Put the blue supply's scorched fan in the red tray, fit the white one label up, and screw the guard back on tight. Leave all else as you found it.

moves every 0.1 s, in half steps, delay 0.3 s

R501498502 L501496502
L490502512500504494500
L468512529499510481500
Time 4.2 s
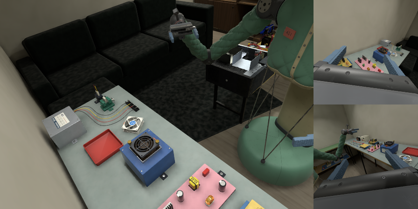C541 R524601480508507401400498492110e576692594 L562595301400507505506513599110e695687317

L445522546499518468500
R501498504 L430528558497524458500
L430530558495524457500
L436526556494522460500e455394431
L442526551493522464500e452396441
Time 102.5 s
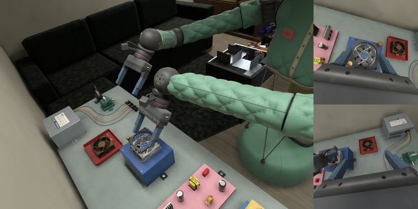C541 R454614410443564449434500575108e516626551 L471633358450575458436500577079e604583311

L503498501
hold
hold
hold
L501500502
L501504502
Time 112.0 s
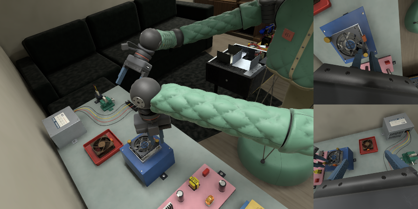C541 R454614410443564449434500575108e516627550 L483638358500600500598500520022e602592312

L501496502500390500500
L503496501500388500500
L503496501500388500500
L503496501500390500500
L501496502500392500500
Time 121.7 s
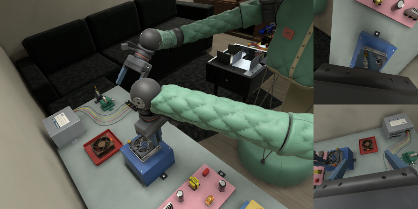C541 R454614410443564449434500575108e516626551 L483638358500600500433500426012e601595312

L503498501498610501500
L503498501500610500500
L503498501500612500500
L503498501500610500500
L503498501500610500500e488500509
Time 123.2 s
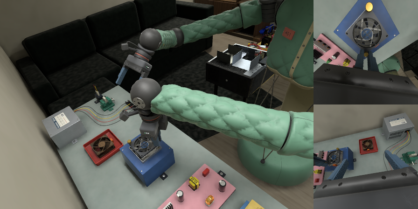C541 R454614410443564449434500575108e516626551 L483638357500600500536500593012e602594312

L501498504500610500500
L501498504500614500500
L501498504500614500500
L501498504500612500500
L501498504500610500500
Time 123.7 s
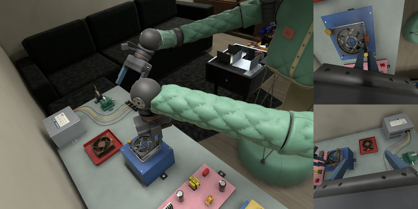C541 R454614410443564449434500575108e517626551 L483638357500600500598500519012e602593312

L503498503500612500500
L503498503500612500500
L503498503500610500500
L503498503500608500500
L503498503500604500510
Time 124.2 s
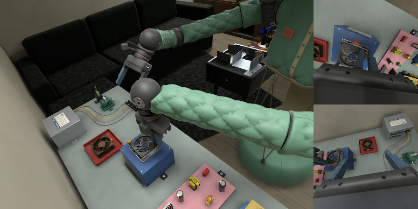C541 R454614410443564449434500575108e517626551 L483638357500600500574500433012e602593312

L503498503500568500500
L503498503500526500500
hold
hold
hold
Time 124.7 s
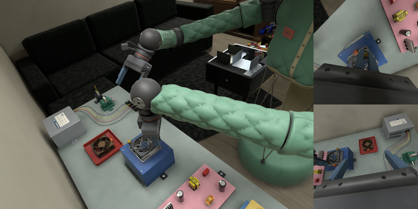C541 R454614410443564449434500575108e517626551 L483639357500600500487500401012e602594312

hold
Re499506492 L503496501500454500500e487500511
L503496501500408500500
L503496501500390500500
L501496502500390500500
L501496502500390500500
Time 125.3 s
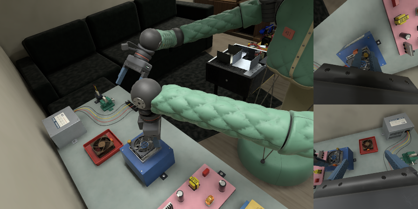C541 R454614410443564449434500575108e517626551 L483639358500600500504500400022e602593312

L503498501500390500500
L503498501500390500500
L503496501500388500500
L501496502500390500500
L501496502500388500500e486506509
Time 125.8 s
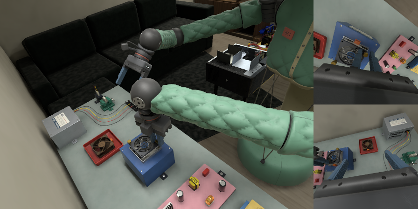C541 R454614410443564449434500575108e516626551 L483639358500600500587500452022e602593312

L501496502501388502500
L503496501501388502500
L503498501500390500500
L503496501500388500500
L501496502500388500500e485504510
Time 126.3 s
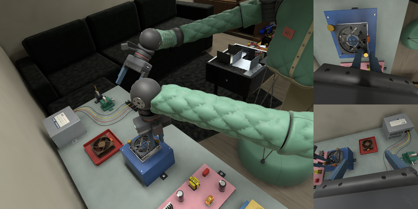C541 R454614410443564449434500575108e516625551 L483638358500600500587500549022e602594312

L503496501500390500500
L503496501500388500500
L503496501500388500500
L501496502500390500500
L501496504500388500500
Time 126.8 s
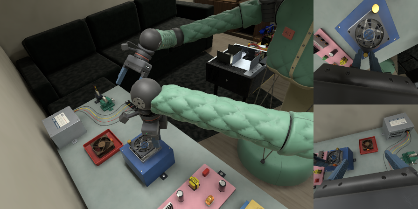C541 R454614410443564449434500575108e516626551 L483639357500600500504500600022e602594312

L503498503500390500500
L503498501500390500500e485502510
L502496499500390500500
L501494502500390500500
L501496502500388500500
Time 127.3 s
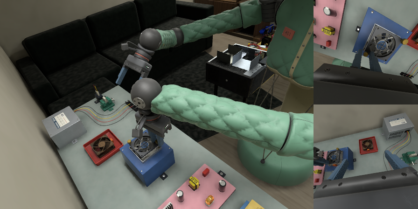C541 R454614410443564449434500575108e516626551 L483639358500600500423500564022e602595312

L503498501500388500500
L503498501500390500500
L503496501500396500500
L501496502500432500500
hold
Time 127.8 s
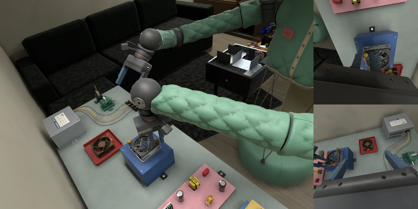C541 R454614410443564449434500575108e516626551 L483639357500600500409500458022e602595312

hold
L503496501500500500478
hold
hold
hold
hold
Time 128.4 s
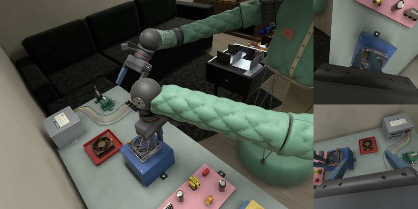C541 R454614410443564449434500575108e516626551 L483639357500600500433500426022e602595312

hold
L501496502500508500500
L501496502500546500500
L501496502500586500500
L501496502500608500500
L501496502500610500500
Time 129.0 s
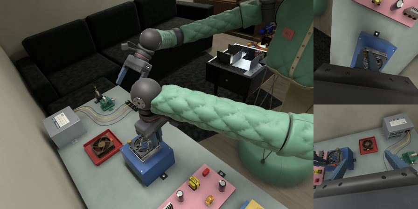C541 R454614410443564449434500575108e516626551 L483638357500600500429500430012e602596312

L503496503500610500500e488498509
L503496503500612500500
L503496503500612500500
L503496503500612500500
L503496503500610500500
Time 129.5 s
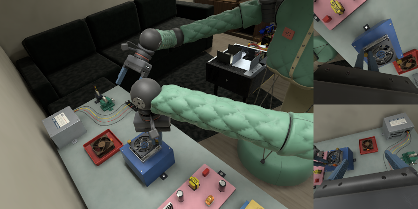C541 R454614410443564449434500575108e516626551 L483639357500600500402500520012e602595312

L503496503500610500500
L503496503500610500500
L503496503500612500500
L503496503500612500500
L503496501500612500500
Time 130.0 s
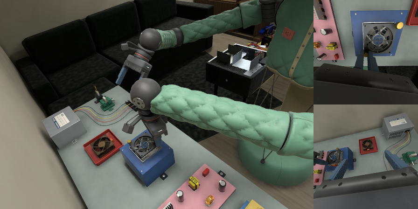C541 R454614410443564449434500575108e516626551 L483639357500600500466500594012e602594312

L503496501500612500500
L503496501500610500500e486502509
L503496501500612500500
L503496501500612500500
L503496501500612500500
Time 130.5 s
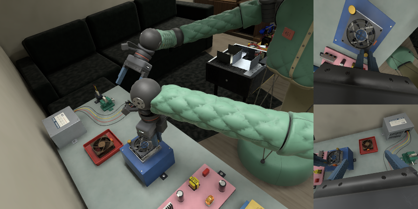C541 R454614410443564449434500575108e516626551 L483639357500600500562500578012e602594312

L503496501500610500500
L503496501500612500500
L503496501500610500500
L503496501500610500500
L503496501500612500500
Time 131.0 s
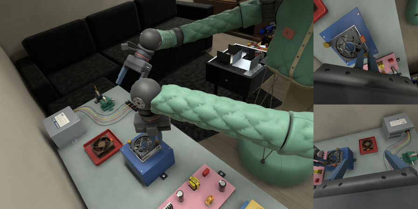C541 R454614410443564449434500575108e517625551 L483639358500600500599500487012e602594312

Re498506490 L503496501500610500500e487500511
L501496502500612500500
L501496502500612500500
L501496502500604500510
L501496502500566500500
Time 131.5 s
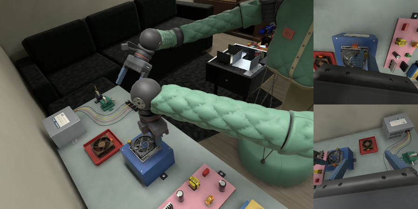C541 R454615410443564449434500575108e516625551 L483639357500600500541500409012e602593312

hold
hold
L503498501
hold
hold
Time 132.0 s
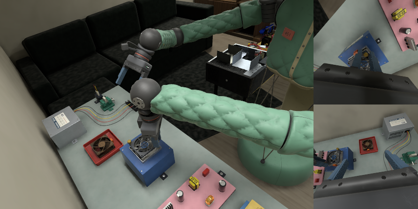C541 R454614410443564449434500575108e516626551 L483639358500600500482500402022e602593312

hold
L503496501500456500500
L503496501500412500500
L503496501500392500500
L501498502500390500500
L501498502500388500500e487506511
L501496504500392500500
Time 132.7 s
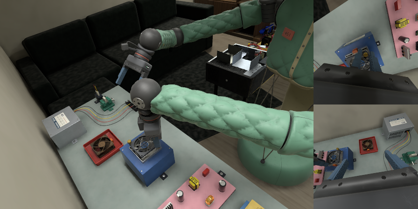C541 R454614410443564449434500575108e516626551 L483639357500600500513500401022e602593312

L503494501500390500500
L503498501500392500500
L503498501498392501500
L503496501498392501500
L501494502501392502500
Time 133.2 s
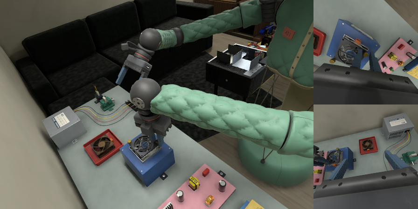C541 R454614410443564449434500575108e516625551 L483639358500600500591500458022e602593312

L501496502501392502500e486504509
L503496503500390500500
L503496503500390500500
L503498501500394500500
L501496502500392500500
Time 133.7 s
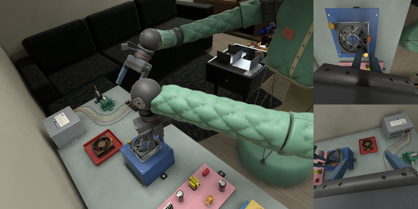C541 R454614410443564449434500575108e516625551 L483639357500600500585500553022e602594312

L501496502500388500500
L503496501500392500500
L503496501500392500500e486504509
L503496501500392500500
L501496502500392500500
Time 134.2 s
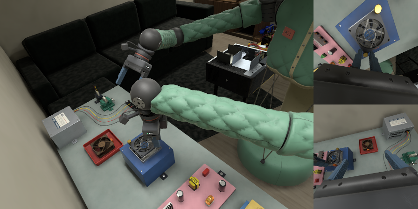C541 R454614410443564449434500575108e516625551 L483639358500600500499500600022e602595312

L501496502500390500500
L503498501500390500500
L503498501500392500500
L503496501500390500500
L501496502500396500500
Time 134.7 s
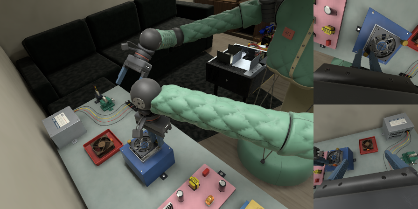C541 R454614410443564449434500575108e516625551 L483639358500600500415500553022e602595312

L501496502500436500500
L501498502500476500500
hold
L503496501498500501478
hold
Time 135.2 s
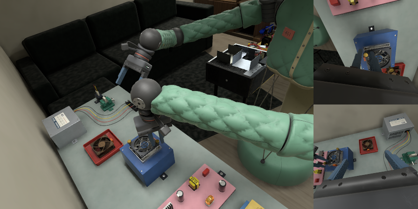C541 R454614410443564449434500575108e516625551 L483639357500600500405500470022e602596312

L503496501500500500500
hold
L503498503500508500500
L503498503500544500500
L503498503500586500500e486498509
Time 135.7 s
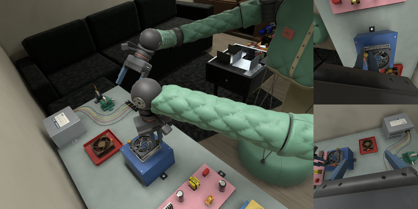C541 R454614410443564449434500575108e516625551 L483639357500600500405500468012e602596312

L503498503500606500500
L503498503500608500500
L503498503500612500500
L503498503500612500500
L503498503500612500500
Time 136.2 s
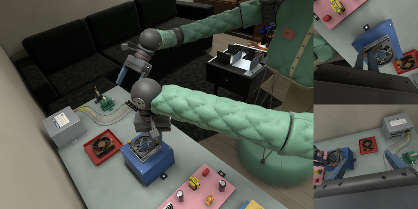C541 R454614410443564449434500575108e516626551 L483639357500600500402500518012e602594312

L503498503500612500500
L503498503498610501500
L503498501498610501500
L503498501500608500500
L503498501500610500500
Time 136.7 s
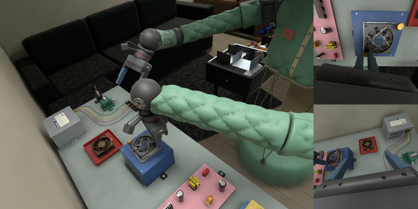C541 R454614410443564449434500575108e516625551 L483639357500600500463500593012e602595312

L503498501500608500500e486502509
L503498501500610500500
L503498501500610500500
L503498501500608500500
L503498501498608501500
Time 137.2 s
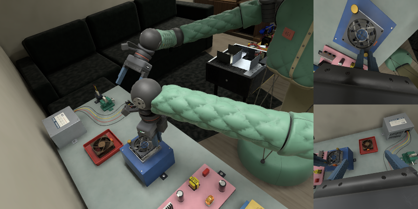C541 R454614410443564449434500575108e516625551 L483639357499600500558500581012e602594312

L503498501498610501500
L503498501500610500500
L503496501500608500500
L503496501500594500500
L503496503500578500500
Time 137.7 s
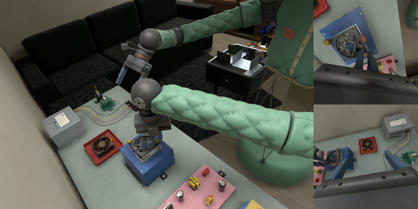C541 R454614410443564449434500575108e516625551 L483639357499600500600501494013e602594311

L503496503500572500500
L503496501498564501500
L503496501498540501500
hold
hold
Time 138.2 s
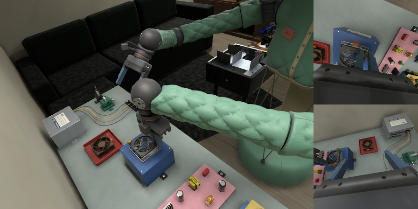C541 R454614410443564449434500575108e516625551 L483639358500600500564500423012e602594311

hold
Re499506492 L501496502500526500500e485500512
L501496502500550500500
L503496501500562500500
L503496501500558500510
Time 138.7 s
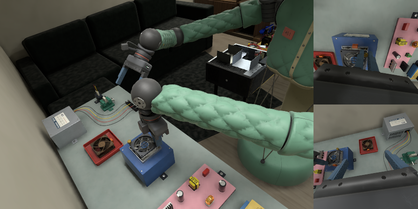C541 R454614410443564449434500575108e516625551 L483639358499600500550500413012e602594311

L503498501500536500500
hold
hold
L501494502500496500500
L501486502500474500500
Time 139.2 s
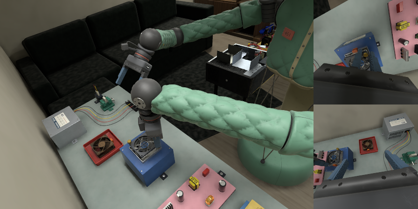C541 R454614410443564449434500575108e516625551 L483639357500600500509500400023e602593311

L501474502500448500500
L503464501500424500500
L501460502500408500500
L491470503500396500500
L481484505500394500500
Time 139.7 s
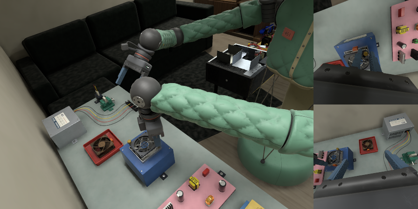C541 R454614410443564449434500575108e516625551 L483637357500600500526500403023e602592312

L474494505500392500500
L474496503500394500503e466498530
Re502514489 L474496503500392500500
L474494503500392500500
L474500503500394500500e464506535
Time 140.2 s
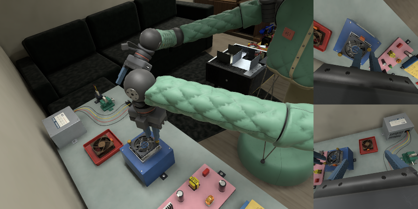C541 R454614410443564449434500575108e516625551 L480631358500600500592500461023e599590314

L472494504498396501500
L474496505498392501500
L474496505500394500503
L474496503501394502500
L474498503498392501500
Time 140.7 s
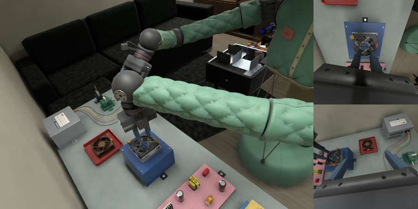C541 R454614410443564449434500575108e516626551 L472631359500600500583500556026e592588320

L474498503498392501500
L472496504500394500500
L473496502501396502500
L476498505498398501500
L484508504498404501500
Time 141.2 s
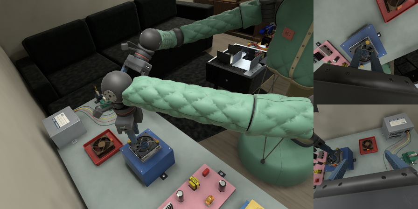C541 R454614410443564449434500575108e517626551 L464631360500600500500500600029e587588326

L493516503500416500500
L500522500501430502500
L502522499501442502500
L502518499500456500500
L503512501500468500500
